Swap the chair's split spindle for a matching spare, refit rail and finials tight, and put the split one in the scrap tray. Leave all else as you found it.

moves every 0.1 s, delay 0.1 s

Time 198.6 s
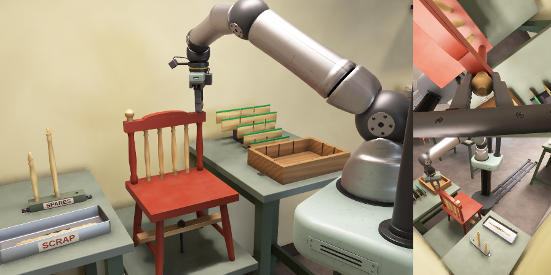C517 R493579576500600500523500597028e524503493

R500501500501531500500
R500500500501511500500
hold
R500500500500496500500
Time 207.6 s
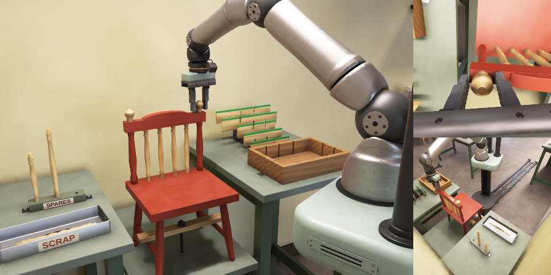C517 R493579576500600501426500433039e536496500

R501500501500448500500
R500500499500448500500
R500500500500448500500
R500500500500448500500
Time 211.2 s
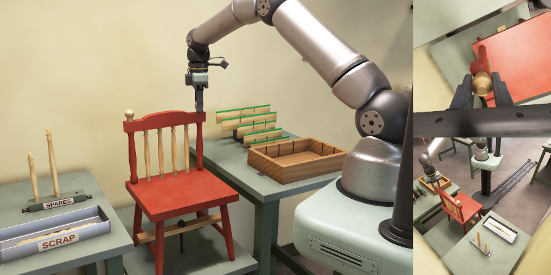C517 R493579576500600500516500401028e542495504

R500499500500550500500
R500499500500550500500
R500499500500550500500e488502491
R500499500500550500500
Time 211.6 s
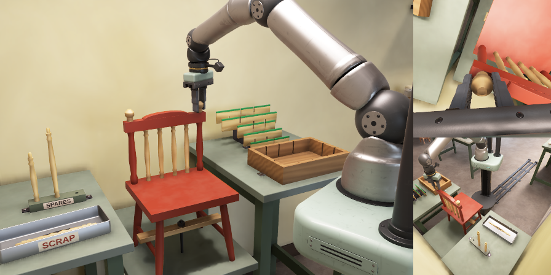C517 R493579576500600500435500424028e538496502

R500499500500550500500
R500499500500550501500
R500499500500550501500
R500499500500551500500
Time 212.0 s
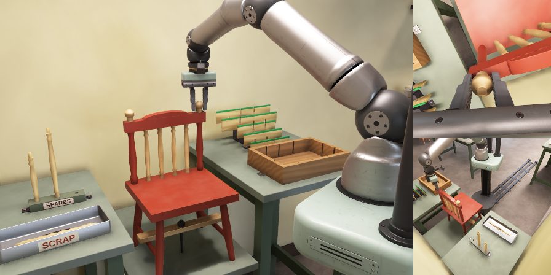C517 R493579576500600500400500491028e534497498

R500499500500551501500
R500499500500550501500
R500499500500548501500
R500499500500539501500
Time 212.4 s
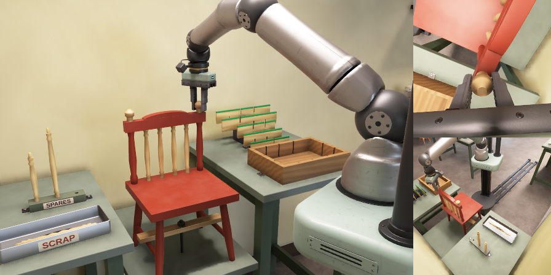C517 R493579576500600500423500563028e530499496

R500499500501530500500
R500499500501526500500
R500499500500525501500
R500499500500525501500e494504495
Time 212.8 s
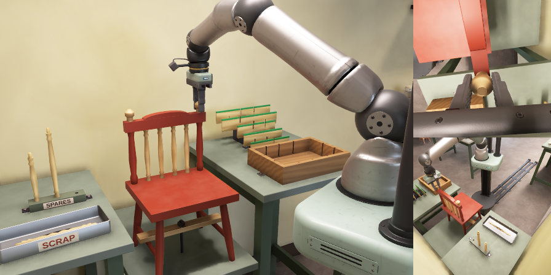C517 R493579576500600500464500593028e527500495

R500499500501525500500
R500499500501525500500
R500499500501525500500
R500499500500525500500
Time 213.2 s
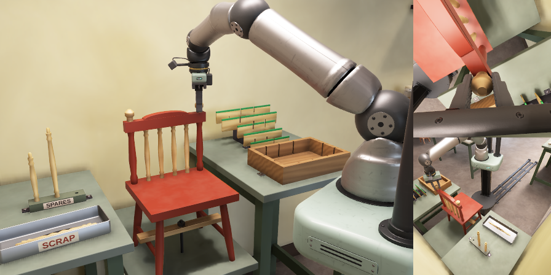C517 R493579576500600500501500600028e525502493

R500499500501526500500
R500499500500526500500
R500499500500525500500
R500499500500520500500
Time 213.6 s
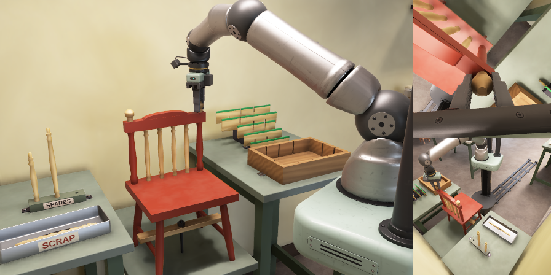C517 R493579576500600500537500593028e523503492

R500499500500514500500
R500499500500511500500
R500500500500498500500
hold
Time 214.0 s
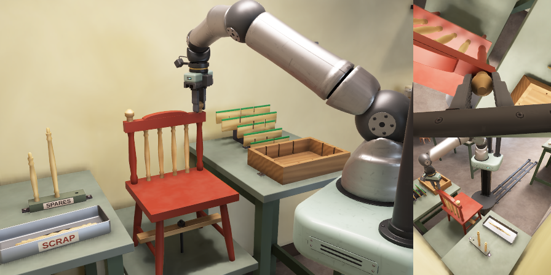C517 R493579576500600500556500583028e523504492

hold
hold
hold
R500500500500497500514
hold
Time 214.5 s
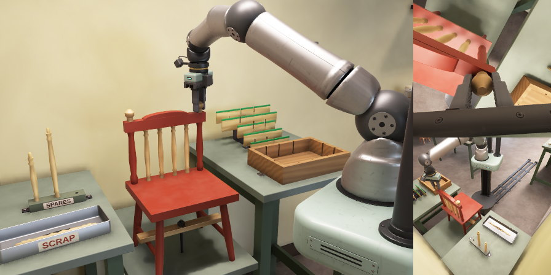C517 R493579576500600500553500585028e523504492

R500500500500498500500
hold
hold
hold
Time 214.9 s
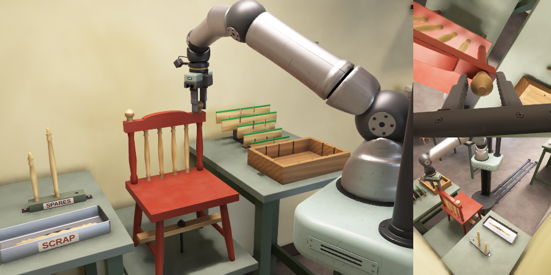C517 R493579576500600500551500586042e523504492

R500494500500499500500
R500486500500498500500
R501474499500496500500
R503466496502494501500
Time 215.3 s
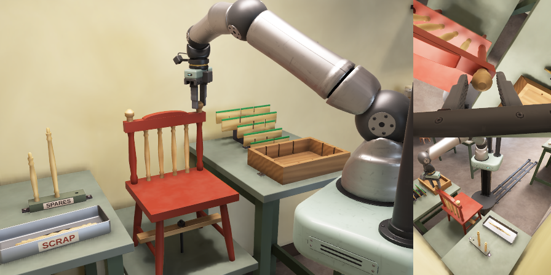C517 R493575576500600500549500587042e523503492

R511469486507495505500
R519476475511498508500
R524480468513500510500
R526482467514500511500
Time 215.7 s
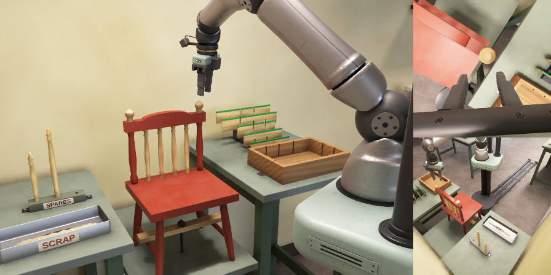C517 R498562568491599512545493589042e529488480

R525484468514500510500
R523486471512500509500
R516491480509501507500
R511495488505501504500
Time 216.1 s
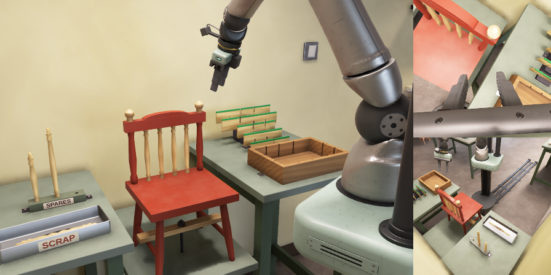C517 R508555555476592532546482587042e548468459

R504498494502500501500
hold
hold
hold
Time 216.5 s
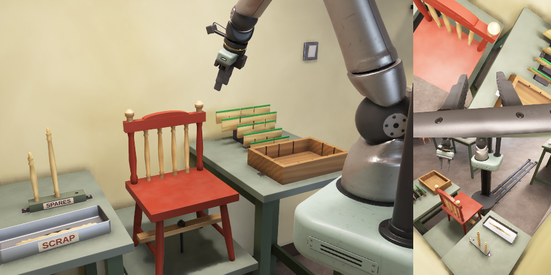C517 R510554552474590535547480586042e554464455

hold
hold
hold
hold
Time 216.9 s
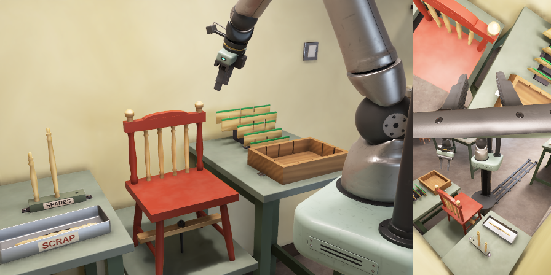C517 R510554552474590535547480586042e554464455

hold
hold
hold
hold
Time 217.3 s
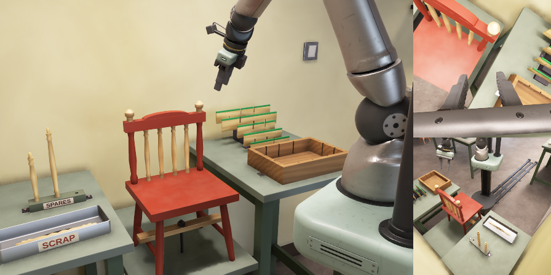C517 R510554552474590535547480586042e554464455

done
